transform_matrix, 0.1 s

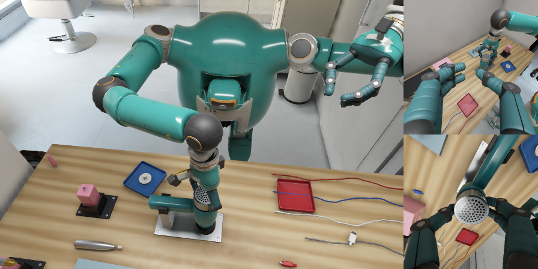R 519 -30 184, 0 1 -100, -85 -53 -1, 49, tips 0 -33 145, 12 33 146, -12 33 146. L 404 231 435, 61 -58 -54, -69 -72 -1, 19, tips 0 18 145, 12 -17 147, -12 -17 147. Base. Camera 844 4 770, -67 -8 -74, -10 99 -2
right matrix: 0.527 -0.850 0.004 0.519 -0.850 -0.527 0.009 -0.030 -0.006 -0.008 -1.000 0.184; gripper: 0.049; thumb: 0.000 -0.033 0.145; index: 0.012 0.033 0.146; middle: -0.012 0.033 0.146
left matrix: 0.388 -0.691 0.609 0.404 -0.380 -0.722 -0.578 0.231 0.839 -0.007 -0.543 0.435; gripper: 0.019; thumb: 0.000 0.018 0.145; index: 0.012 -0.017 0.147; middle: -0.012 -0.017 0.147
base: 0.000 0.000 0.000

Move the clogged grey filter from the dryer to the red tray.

right matrix: 0.723 -0.691 0.010 0.520 -0.691 -0.723 0.010 -0.031 0.000 -0.014 -1.000 0.184; gripper: 0.034; thumb: 0.000 -0.001 0.133; index: 0.012 0.007 0.139; middle: -0.012 0.007 0.139
left matrix: 0.388 -0.691 0.609 0.404 -0.380 -0.723 -0.577 0.231 0.839 -0.007 -0.543 0.435; index: 0.012 -0.018 0.146; middle: -0.012 -0.018 0.146
